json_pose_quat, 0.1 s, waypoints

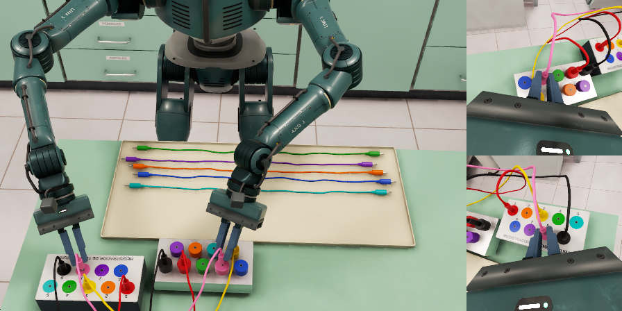R 723 -225 89, 60 30 -74, 44 -90 -1, 11. L 703 74 100, 61 -26 -75, -40 -92 0, 12. Base. Camera 1361 128 1114, -68 -3 -74, -5 100 0
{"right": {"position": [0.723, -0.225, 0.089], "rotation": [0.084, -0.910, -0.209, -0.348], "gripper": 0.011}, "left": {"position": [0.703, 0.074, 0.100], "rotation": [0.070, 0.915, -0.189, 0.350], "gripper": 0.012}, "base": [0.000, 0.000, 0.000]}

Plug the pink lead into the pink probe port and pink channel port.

{"right": {"position": [0.723, -0.226, 0.084], "gripper": 0.000}, "left": {"position": [0.703, 0.074, 0.093], "rotation": [0.072, 0.914, -0.193, 0.349], "gripper": 0.000}}
